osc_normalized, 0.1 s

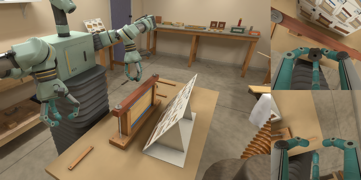R 394 -360 268, 29 -11 -95, -69 -72 -12, 40, tips 0 -28 132, 24 13 133, -24 14 133. L 416 115 243, 28 -7 -96, 79 -55 27, 34, tips 0 24 147, 24 -14 146, -20 -12 146. Base. Camera 837 -619 651, -44 75 -50, 86 50 0

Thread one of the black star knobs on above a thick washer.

[0.000, 0.000, 0.000, 0.000, 0.000, 0.000, 0.44, 0.000, 0.000, 0.000, 0.000, 0.000, 0.000, 0.000, 0.000, 0.000, 0.031, -0.139, 0.053, -0.005, 0.000, -0.055, 0.73, 0.000, 0.000, 0.000, 0.000, 0.000, 0.000, 0.000, 0.000, 0.000, 0.000, 0.000, 0.000]
